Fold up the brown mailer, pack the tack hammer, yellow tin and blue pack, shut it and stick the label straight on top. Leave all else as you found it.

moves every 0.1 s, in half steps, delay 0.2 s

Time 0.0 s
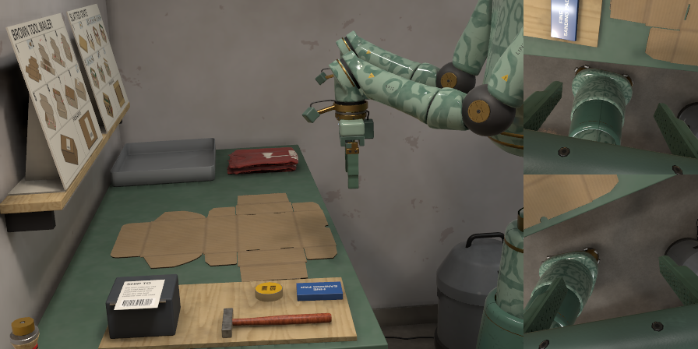C516 R556608713500600501507499600110e611570670 L542608605501600500507500600110e597565559

hold
B500498501
B501492502
R501500502 B503484503
L500500504 B504477505
B505470507
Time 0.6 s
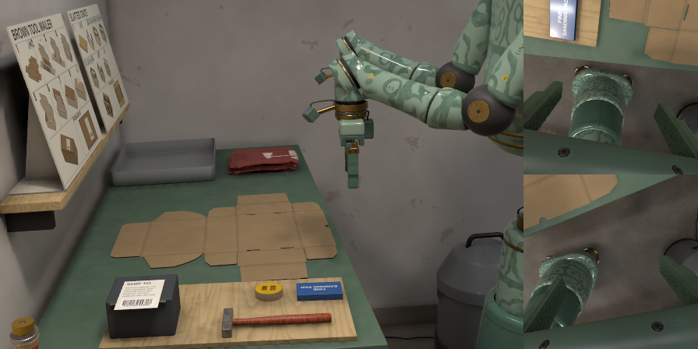C516 R555608716500600501506499600110e610570673 L542608607501600501506499600110e597565562

B506464509
B507458510
B508454511
B508450512
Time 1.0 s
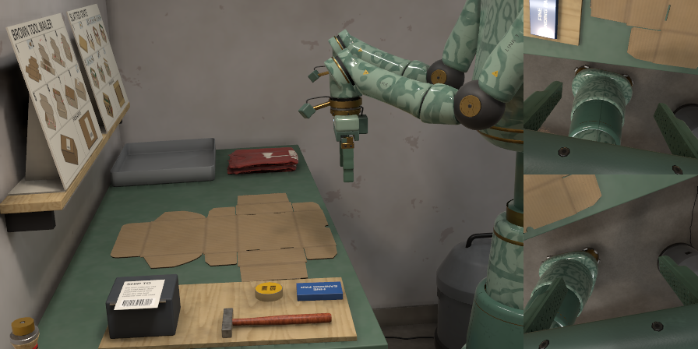C516 R551608729500600501504499600110e607570688 L540608620501600500504500600110e596565576

B509448513
B509448513
B509447512
B509448512
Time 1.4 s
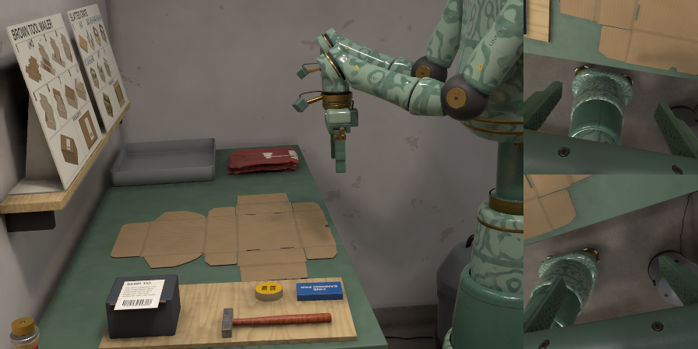C516 R543608749500600500500500600110e601570709 L537608639501600500500500600110e595565597

B508451512
B508454511
B507458510
B506465508
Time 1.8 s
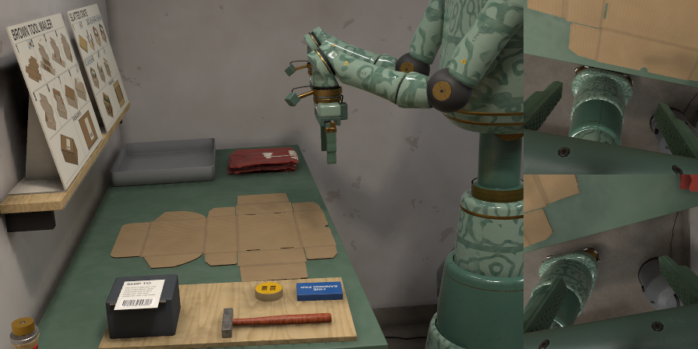C516 R536608767500600500496500600110e595570729 L533608658501600500496500600110e592565618

B505471507
B504477505
B502485504
B501493502
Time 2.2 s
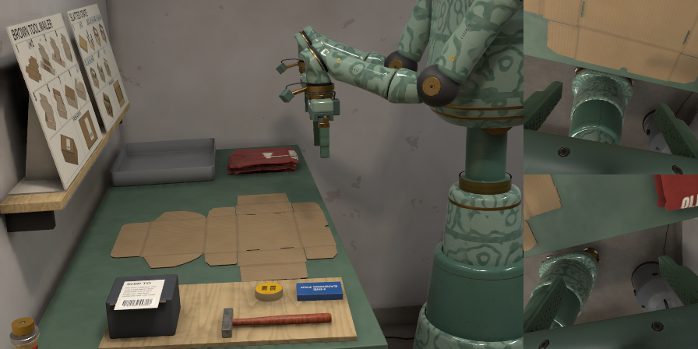C516 R531608778500600500494500600110e591570742 L530608669501600500494500600110e591565630

hold
hold
hold
hold
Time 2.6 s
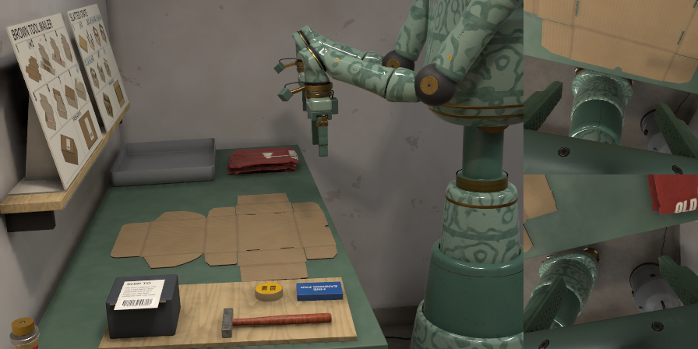C516 R530608779500600501494499600110e590570743 L530608669501600500494500600110e590565632

hold
hold
R504500502503500498500
R509504506507498496500
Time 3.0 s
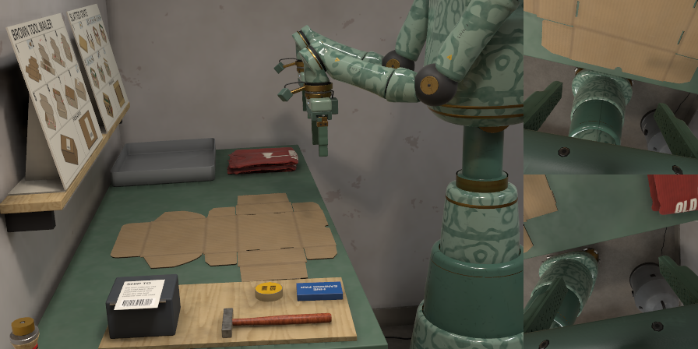C516 R530608780500600501494500600110e590570743 L530608670501600500494500600110e590565632

R513508513511496491500
R516508518516496488500e501500497
R521508522519496486500e503502493
R525508525523494483500e504502495
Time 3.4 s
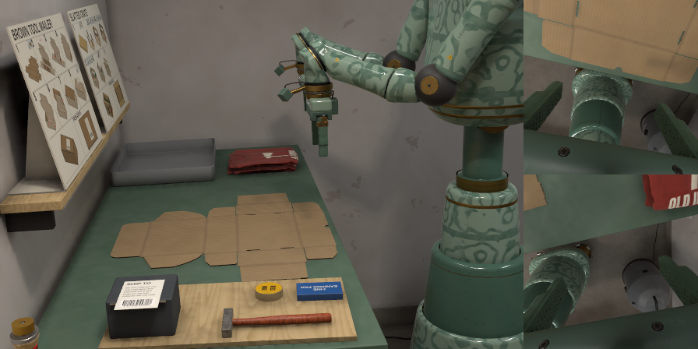C516 R532610782507599509491492599110e591570743 L530608670501600500494500600110e590565631

R527504532528492480500e507502496
R531500538533488477500e508502497
R533496541538486474500e510504496
R532488544542486469500e510504496
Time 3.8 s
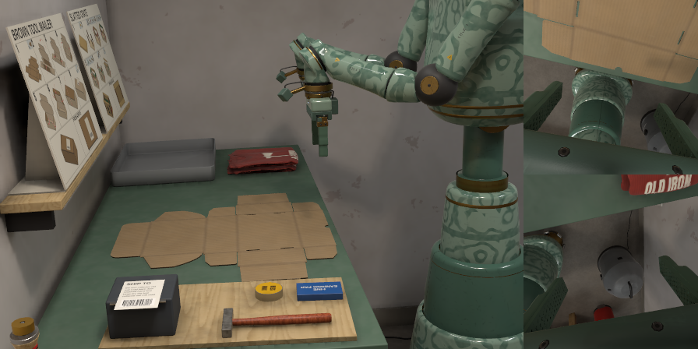C516 R538611789520594530483474595110e592571743 L530608670501600500494500600110e590565631

R529476546545482467500e508504497
R523462549550478464500e511504495
R513448544555474463500e511504495
R498430539560468460500e511504495
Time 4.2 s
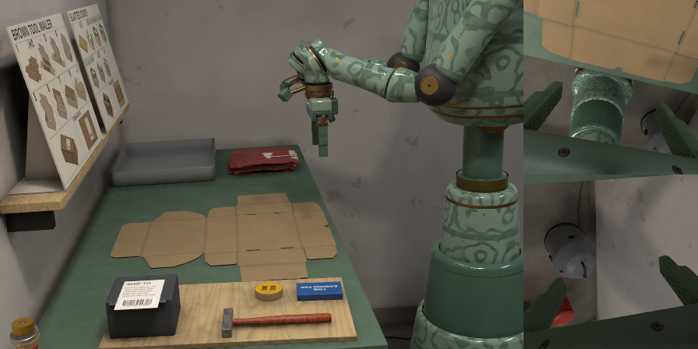C516 R544606799534571562461451578110e594572742 L530608670501600500494500600110e590565631

R478408528566462454500e510504496
R450386510574454449500e508504497
R415366480583444444500e507502500
R377346435595436434500e504500502
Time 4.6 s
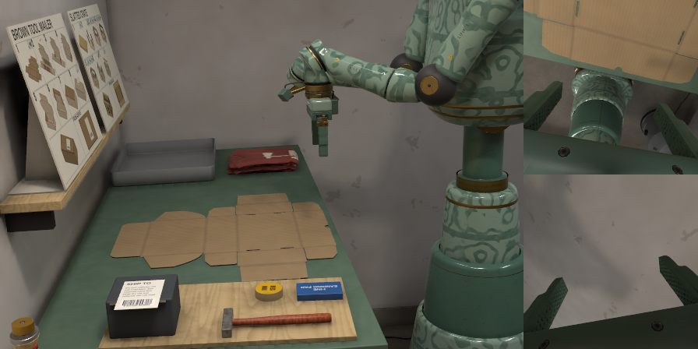C516 R539586805526520594425442533110e596573741 L530608670501600500494500600110e590565632

R350348384602434429500e499498506
R341372340602436429500e494498509
R350406316599444431500e493498511
R366442303596452435500e491496515
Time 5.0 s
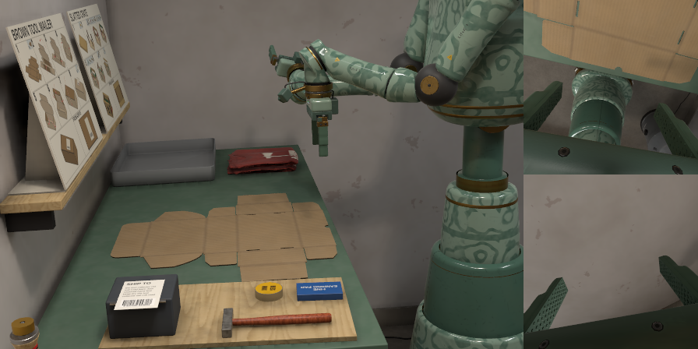C516 R509556782472451583407491464110e595572741 L530608670501600500494500600110e590565631

R385476301594458439500e488494519
R407508306594464443500e488494522
R426536317595468448500
R441560330594470451500
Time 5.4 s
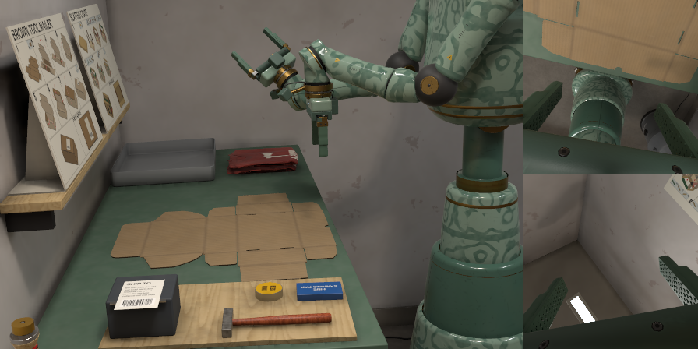C516 R484550740427436524433561458110e592571744 L530608670501600500494500600110e590565632

R457582348591472453500
R471596367583474455500
R482602388571474456500
R488596409556472453500
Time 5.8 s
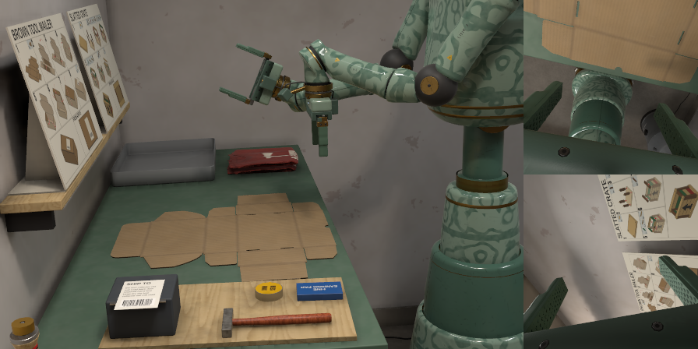C516 R474567706409468473466594502110e589569746 L530608670501600500494500600110e590565632

R491580418538472451500
R494556426523474450500
R500534425515474448500e454472491
R507516428514472451500e452470487
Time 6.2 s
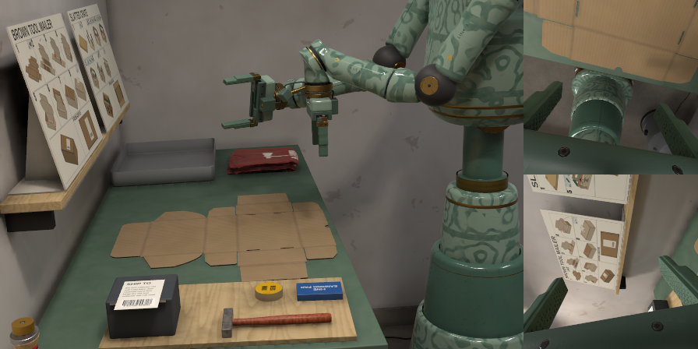C516 R471585688413511451496596528110e582566746 L530608670501600500494500600110e590565632

R514504432517470456500e449466487
R522500444523470462500
R528496459529470468500
R531494471534470472500
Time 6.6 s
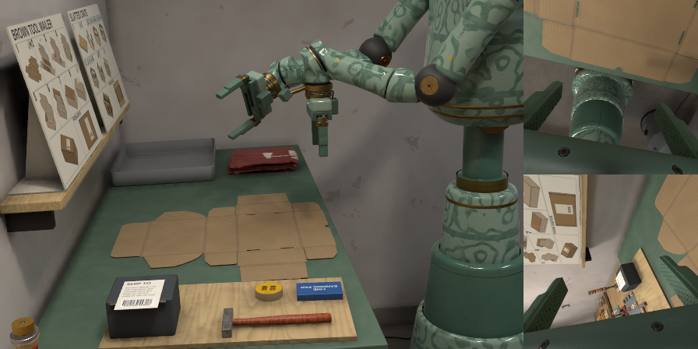C516 R474587673434544439520588542110e572559743 L530608670501600500494500600110e590565632

R533492484536470475500
R534488498537472477500
R531484509538474481500
R529482517537476484500
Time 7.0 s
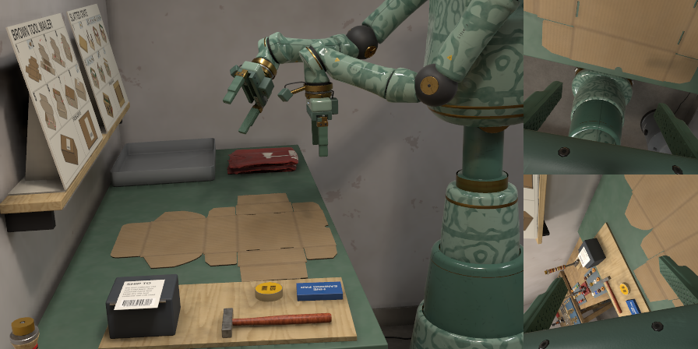C516 R481586669458571443524569568110e563550742 L530608670501600500494500600110e590565632

R529480524538476486500
R524478530538478488500
R519474535536480489500
R516472537534482490500
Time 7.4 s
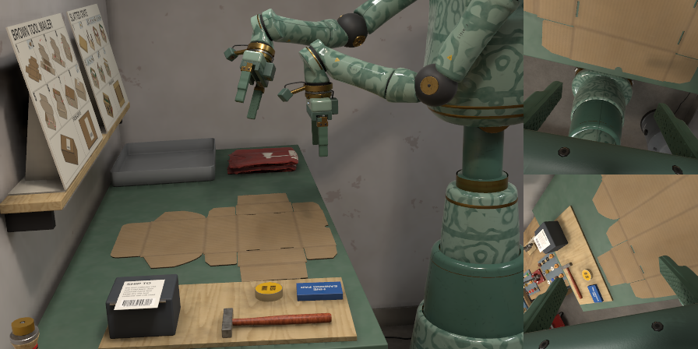C516 R487582674475588460516545588110e557542741 L530608670501600500494500600110e590565632

R512470538534484493500
R510470534530486495500
R507470534528486496500
R504472533527488497500
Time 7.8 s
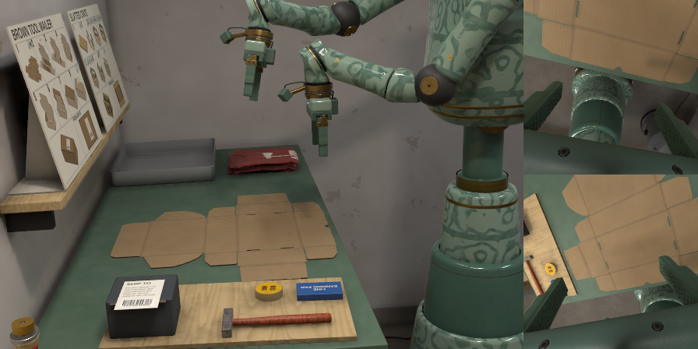C516 R489575682483597480506521597110e552534740 L530608670501600500494500600110e590565632

R503474531522490498500
R503474527519492500500
R499478522516492499500
R499482517513494499500
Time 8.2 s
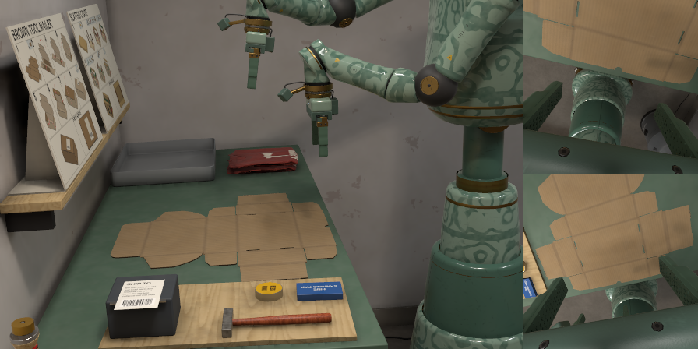C516 R490570689485599496498504600110e550529739 L530608670501600500494500600110e590565632

R501486513510496501500
R501490509507498500500
R500494504
hold
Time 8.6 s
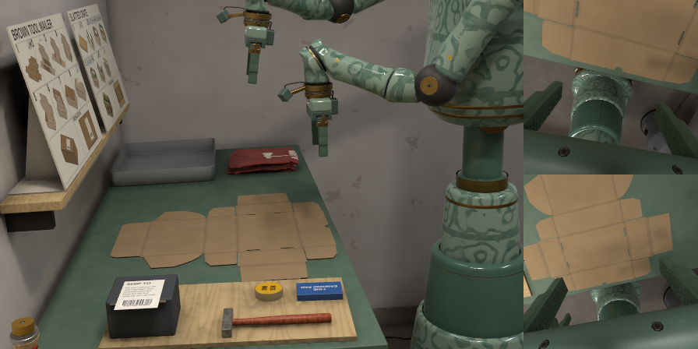C516 R490567692486599503495496600110e549526739 L530608670501600500494500600110e590565632

hold
L474476481501500506500
L445452461500500512497
L435444453501500513500
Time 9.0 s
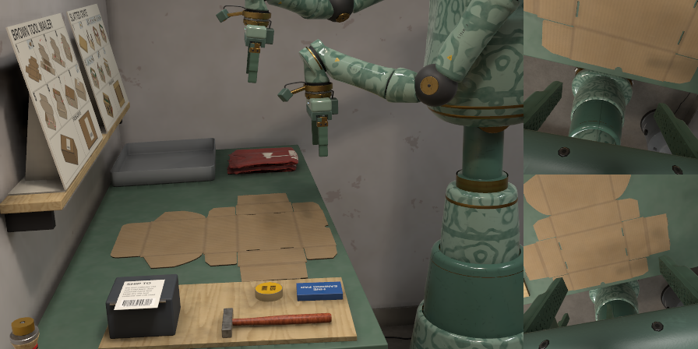C516 R490566692486599503495496600110e549526739 L528607668499600501494499600110e590565631

R500500500 L435446453501500513500
L435444453501500513500
L436444455501500513497
L436444455500500514500
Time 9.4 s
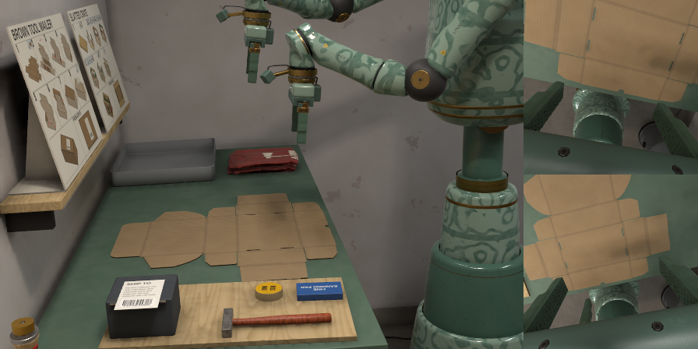C516 R490566692486599503495496600110e549526739 L513595658489599502494498600107e582560626

L436444455500500514500
L436442455501500513500
L435442453501500513500
L435444453501500513500
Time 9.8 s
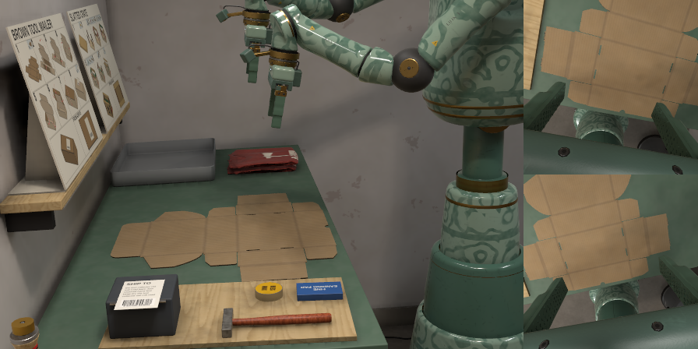C516 R490566692486599503495496600110e549526739 L499582648479598502494497600104e574553621

L435444453501498516496
L437444456501498516500
L441446459501500513500
L464466473
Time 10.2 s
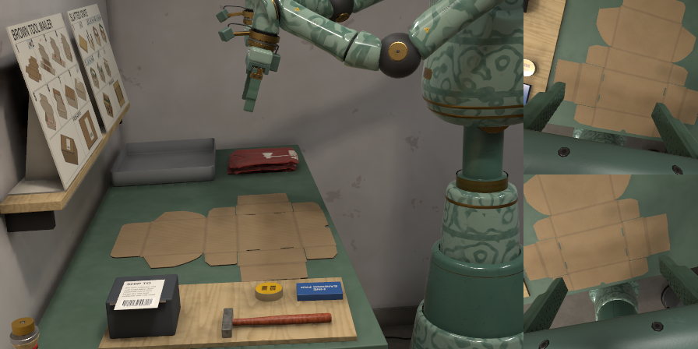C516 R490566692486599503495496600110e549526739 L485570638469595503494495600104e566544615

L489488490
L500498500499500503500
hold
hold
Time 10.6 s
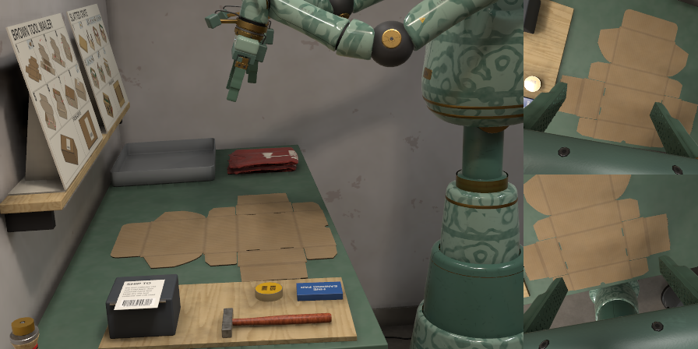C516 R490566692486599503495496600110e549526739 L480566634466594503494495600100e564540613

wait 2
R503504501 L503504501
R503512501e498512501 L503512501e500512500
R500522500e497522502 L500522500e498524504
R500530500e497530502 L500530500e497536507
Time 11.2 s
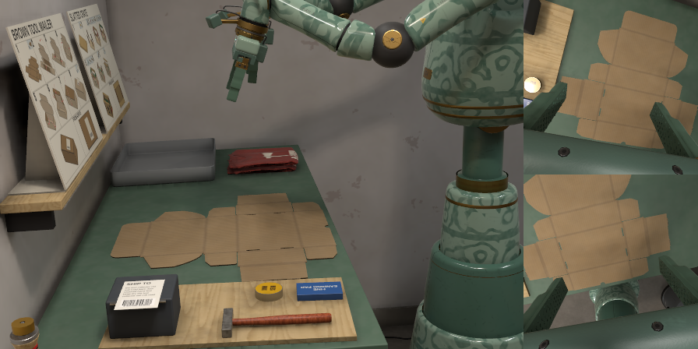C516 R490567692486599503495496600110e549527739 L480567635465594503494495600100e564542613

R500538500e498536504 L500538500e500542507
R500544500e498540504 L502546499e501546506
R501546502e498542504 L503548501e500546504
R501542502e496540505 L501542502e499544506
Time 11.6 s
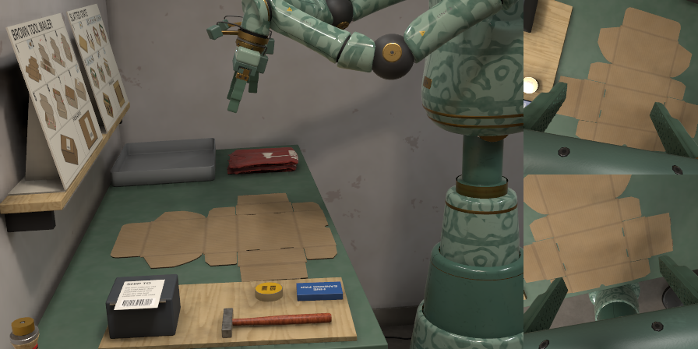C516 R490575692486599503495496600110e548535739 L480575634465594503494495600100e564551615

R500538500e495538503 L500536500e497542507
R500538500e495538503 L500538500499500498500e497544507
R502538499e493540504 L500540500e498544504
R502540499e495542503 L502542499e498548504
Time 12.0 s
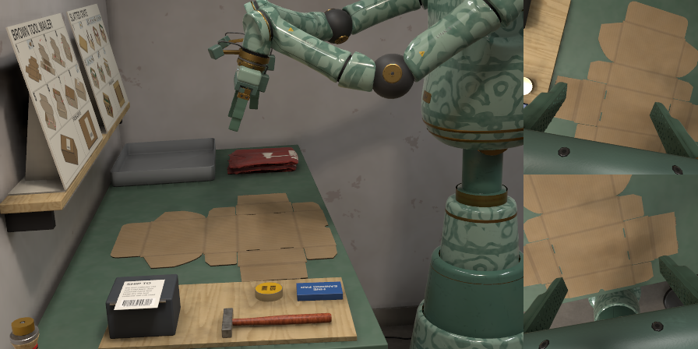C516 R490585692486599503495496600110e547544740 L480584635466594503494495600100e564560616

R500542500e495542503 L503542501e500550504
R501540502e494540506 L501538502e499548506
R501540502e494540506 L500540500e499546506
R502540499e493540504 L500540500e499548506
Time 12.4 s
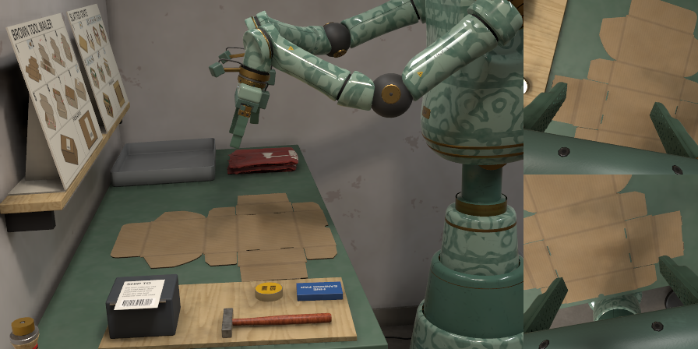C516 R489594692486599503495496600110e546553742 L480594635466594503494495600100e563571617

R502538499e492540505 L502538499e498548504
R501540502e492540505 L502540499e499550506
R501540502e492538505 L500540500e497548507
R502540499e492538505 L501540502e497548507
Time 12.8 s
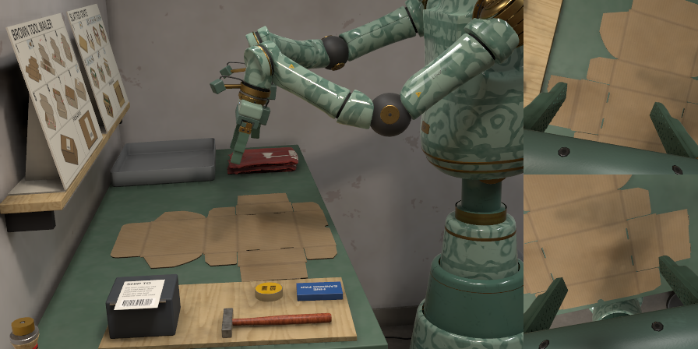C516 R490603692486599503495496600110e545562743 L480603634466594503494495600100e563581618

R500536500e492538505 L503538501e497548507
R500540500e490538506 L502540499e498550508
R500540500e490538506 L500540500e496548509
R501538502e490538506 L500540500e496548509
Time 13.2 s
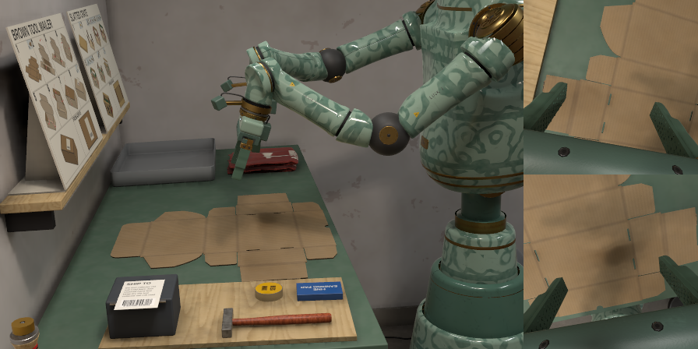C516 R489612692486599503495496600110e543570745 L480612634466594503494495600100e562592619

R503536501e489536509 L502536499e496548509
R502538499e488534507 L503536501e497548511
R500538500e488534507 L501536502e496548512
R501538502e487534510 L500538500e495548515
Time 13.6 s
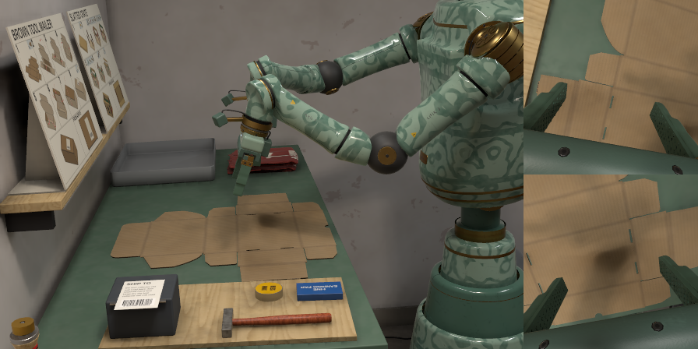C516 R490620692486599503495496600110e540579746 L480620634466594503494495600100e562603621

R503540501e486532511 L502540499e497550518
R502532499e485528510 L500534500e497548521
R500526500e483524511 L502526499e493544526
R500516500e486512508 L503516501e495532526
